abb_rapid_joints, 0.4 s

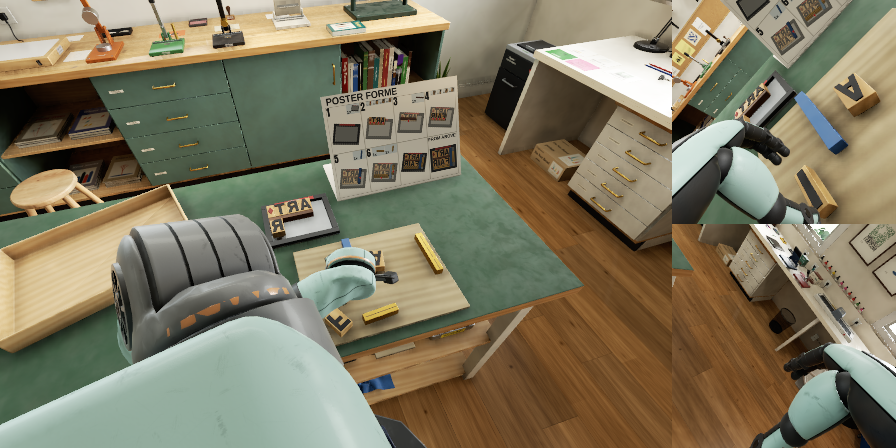R joints 25 33 -10 133 80 -140 89, 413 -225 1061, 0 0 -100, 100 0 0, 81, tips 13 -10 103, 18 89 104, 3 90 105. L joints -23 16 3 130 23 -122 118, 224 414 867, 0 0 -100, -15 -99 0, 57, tips 12 -5 105, 18 -74 106, 4 -74 106. Torso joints 346. Base. Head 61 46. Camera 48 71 1476, 31 61 -73, 88 -48 -3
T_ROB_R: MoveAbsJ [24.6,32.7,-9.7,132.9,80.4,-140.0,89.0], vmax, fine, tool0;
T_ROB_R: g_MoveTo 80.6;
T_ROB_R: Set_thumb [12.6,-10.3,103.3];
T_ROB_R: Set_index [17.8,89.0,104.3];
T_ROB_R: Set_middle [3.4,89.6,105.3];
T_ROB_L: MoveAbsJ [-22.8,16.2,3.2,130.2,23.3,-122.3,117.8], vmax, fine, tool0;
T_ROB_L: g_MoveTo 56.6;
T_ROB_L: Set_thumb [12.4,-4.5,104.7];
T_ROB_L: Set_index [18.0,-73.6,105.5];
T_ROB_L: Set_middle [3.7,-73.8,105.5];
Set_torso [345.7];
Set_base [0.0,0.0,0.0];
Set_head [61.3,46.2];

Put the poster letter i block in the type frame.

T_ROB_R: MoveAbsJ [24.7,32.8,-9.6,132.9,80.6,-140.2,89.2], vmax, fine, tool0;
T_ROB_L: MoveAbsJ [-23.6,18.3,0.3,124.9,19.8,-115.2,119.3], vmax, fine, tool0;
T_ROB_L: Set_thumb [12.5,-4.4,104.7];
T_ROB_L: Set_index [17.9,-73.7,105.5];
T_ROB_L: Set_middle [3.8,-74.0,105.5];
